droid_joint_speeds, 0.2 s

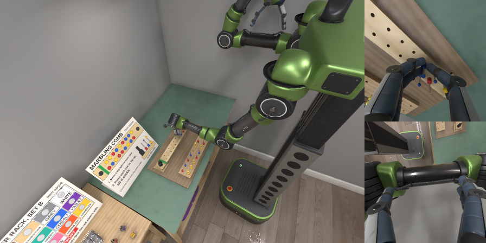R joints 0 78 130 0 112 0, 260 -219 1526, 0 0 -100, 100 0 0, 126, tips 0 -75 146, 12 74 147, -12 74 147. L joints 1 18 72 31 -63 127, 627 184 860, 0 1 -100, 72 -70 -1, 2, tips 0 11 145, 12 -8 146, -12 -9 146. Torso joints 726. Base. Camera 77 759 1898, 42 -50 -76, -83 -55 -9

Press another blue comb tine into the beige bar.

[0.00, 0.00, 0.00, 0.00, 0.00, 0.00, 0.00, 0.000, 0.000, 0.000, 0.000, 0.000, 0.000, 0.000, 0.000, 0.000, 0.00, 0.00, -0.04, 0.01, 0.03, -0.02, 1.00, 0.000, 0.000, 0.000, 0.000, 0.000, 0.000, 0.000, 0.000, 0.000, 0.000, 0.000, 0.000, 0.00]
